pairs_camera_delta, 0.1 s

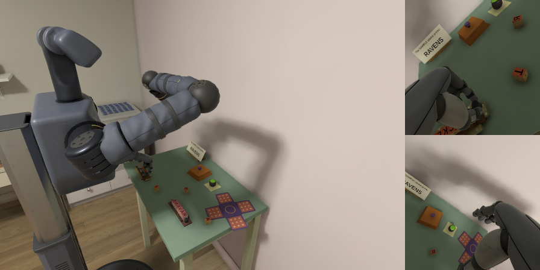R -122 -67 987, -2 90 44, 84 -22 49, 96, tips 15 -12 123, 21 106 124, 4 106 125, -13 107 122, -28 104 102. L -314 214 1219, -1 90 44, -88 20 -43, 3, tips 16 -33 124, 16 -57 126, 6 -45 63, -10 -43 56, -22 -42 51. Base. Camera 795, 2 -90 -44

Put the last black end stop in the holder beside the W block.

R: position x=+0 y=+0 z=+0 | L: position x=-10 y=-7 z=+18 rotation rx=+0.5 ry=-3.2 rz=-1.4 grip=-3 thumb thumb_x=+2 thumb_y=-15 thumb_z=-5 index index_x=+2 index_y=+15 index_z=-6 middle middle_x=+0 middle_y=+0 middle_z=+0 ring ring_x=+0 ring_y=+0 ring_z=+0 little little_x=+1 little_y=+1 little_z=+0 | base forward=+0 left=+0 turn_left=+0.0
